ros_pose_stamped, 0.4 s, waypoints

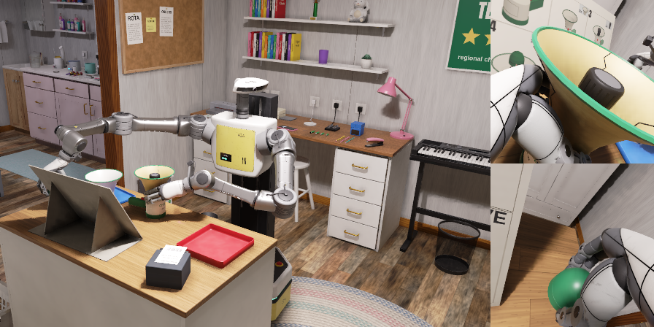R 795 -513 83, -1 0 -100, 81 -59 -1, 46, tips 13 19 134, 26 81 136, 7 82 135, -11 47 60. L 616 -115 102, -19 -86 -47, -98 21 0, 68, tips 12 -9 134, 25 -92 136, 7 -92 136, -11 -96 131. Base. Camera 2044 1039 881, -84 -43 -33, -46 88 3
right_pose: {position: {x: 0.7951, y: -0.5127, z: 0.0829}, orientation: {x: -0.891, y: -0.454, z: 0.004, w: 0.003}}
right_gripper: {position: 0.0459}
right_thumb: {thumb_x: 0.0134, thumb_y: 0.0192, thumb_z: 0.1339}
right_index: {index_x: 0.0259, index_y: 0.0810, index_z: 0.1355}
right_middle: {middle_x: 0.0069, middle_y: 0.0816, middle_z: 0.1354}
right_ring: {ring_x: -0.0112, ring_y: 0.0471, ring_z: 0.0602}
left_pose: {position: {x: 0.6156, y: -0.1149, z: 0.1020}, orientation: {x: 0.538, y: -0.668, z: 0.323, w: 0.399}}
left_gripper: {position: 0.0677}
left_thumb: {thumb_x: 0.0117, thumb_y: -0.0085, thumb_z: 0.1339}
left_index: {index_x: 0.0250, index_y: -0.0924, index_z: 0.1355}
left_middle: {middle_x: 0.0070, middle_y: -0.0924, middle_z: 0.1356}
left_ring: {ring_x: -0.0112, ring_y: -0.0955, ring_z: 0.1311}
base: {forward: 0.0000, left: 0.0000, turn_left: 0.000}

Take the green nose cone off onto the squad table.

right_pose: {position: {x: 0.7941, y: -0.5110, z: 0.0249}, orientation: {x: -0.892, y: -0.453, z: 0.002, w: 0.002}}
right_gripper: {position: 0.0314}
right_thumb: {thumb_x: 0.0174, thumb_y: 0.0591, thumb_z: 0.1209}
right_index: {index_x: 0.0237, index_y: 0.0598, index_z: 0.1305}
right_middle: {middle_x: 0.0061, middle_y: 0.0617, middle_z: 0.1292}
right_ring: {ring_x: -0.0112, ring_y: 0.0472, ring_z: 0.0602}
left_pose: {position: {x: 0.6157, y: -0.1149, z: 0.1024}, orientation: {x: 0.536, y: -0.668, z: 0.325, w: 0.401}}
left_gripper: {position: 0.0521}
left_thumb: {thumb_x: 0.0107, thumb_y: -0.0245, thumb_z: 0.1329}
left_index: {index_x: 0.0239, index_y: -0.0834, index_z: 0.1354}
left_middle: {middle_x: 0.0068, middle_y: -0.0881, middle_z: 0.1352}
left_ring: {ring_x: -0.0112, ring_y: -0.0923, ring_z: 0.1311}
base: {forward: 0.0004, left: 0.0010, turn_left: 0.001}
